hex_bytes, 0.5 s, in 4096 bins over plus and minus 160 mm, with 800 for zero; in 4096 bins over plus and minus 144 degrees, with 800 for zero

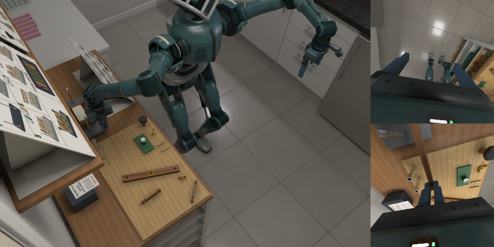R -368 1240 879, 9 99 -14, 82 0 57, 9. L 555 1012 1037, 0 100 0, -76 0 -65, 110. Base. Camera 1403, 1 81 59, 100 -1 0

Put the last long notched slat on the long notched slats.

DEE77790E8037FC807FF2800800800800800800000800800800
